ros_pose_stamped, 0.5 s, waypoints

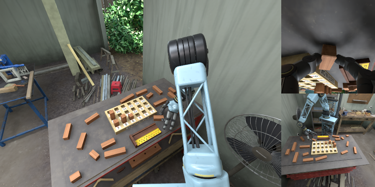R 647 20 49, -7 49 -87, -99 -16 -1, 25, tips 0 -25 175, 30 112 167, 0 23 177, -30 112 166. Base. Camera 24 202 823, 76 -1 -65, -2 -100 0
pose: {position: {x: 0.6471, y: 0.0202, z: 0.0493}, orientation: {x: -0.735, y: 0.627, z: 0.194, w: 0.170}}
gripper: {position: 0.0252}
thumb: {thumb_x: 0.0000, thumb_y: -0.0253, thumb_z: 0.1751}
index: {index_x: 0.0303, index_y: 0.1123, index_z: 0.1671}
middle: {middle_x: 0.0000, middle_y: 0.0233, middle_z: 0.1771}
ring: {ring_x: -0.0303, ring_y: 0.1124, ring_z: 0.1661}
base: {forward: 0.0000, left: 0.0000, turn_left: 0.000}

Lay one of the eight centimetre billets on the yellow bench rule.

pose: {position: {x: 0.6233, y: 0.0468, z: 0.0879}, orientation: {x: -0.763, y: 0.594, z: 0.199, w: 0.157}}
gripper: {position: 0.0103}
thumb: {thumb_x: 0.0000, thumb_y: 0.0035, thumb_z: 0.1623}
index: {index_x: 0.0303, index_y: 0.1053, index_z: 0.1723}
middle: {middle_x: 0.0000, middle_y: -0.0200, middle_z: 0.1543}
ring: {ring_x: -0.0303, ring_y: 0.0973, ring_z: 0.1746}
